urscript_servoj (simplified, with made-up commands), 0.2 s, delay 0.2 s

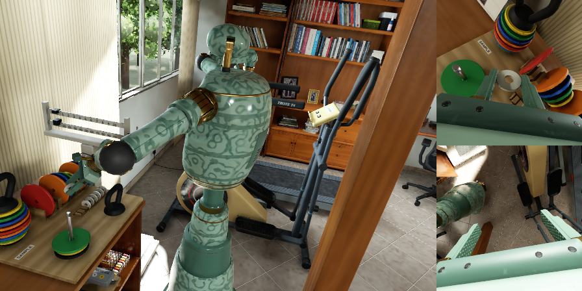R joints 101 25 72 114 34 121 -4, 84 -598 465, 0 0 -100, 0 -100 0, 110. L joints 39 73 -72 120 39 -88 -37, 416 429 222, 56 41 -71, 72 -67 19, 43. Torso joints 528. Base. Camera -352 1074 853, 29 -87 -41, -92 -37 12
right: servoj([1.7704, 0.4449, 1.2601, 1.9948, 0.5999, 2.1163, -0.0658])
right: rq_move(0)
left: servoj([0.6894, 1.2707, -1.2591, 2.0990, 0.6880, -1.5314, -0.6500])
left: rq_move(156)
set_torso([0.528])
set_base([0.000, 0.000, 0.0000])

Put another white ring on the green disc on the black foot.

left: servoj([0.4790, 1.3605, -1.4052, 2.0813, 0.0510, -1.5637, -0.4852])
left: rq_move(179)
set_base([0.000, 0.000, -0.0003])
